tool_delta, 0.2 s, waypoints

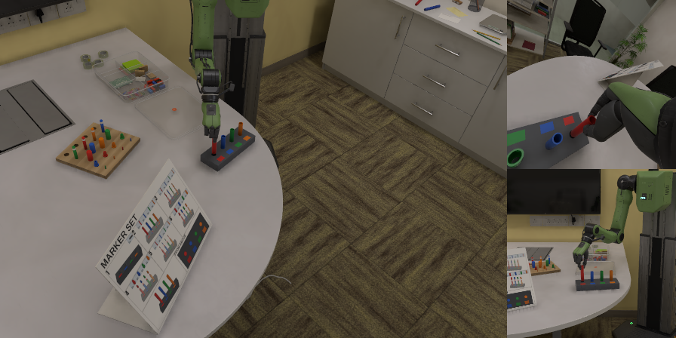R -55 1123 1292, 0 100 -1, 9 -1 -100, 4, tips 16 33 124, 16 60 125, 7 45 63, -10 43 56. Base. Camera 1247, 6 70 71, 100 -8 0

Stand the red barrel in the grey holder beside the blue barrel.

R500499507498500500496t502512496i502489496m500500500r500500500
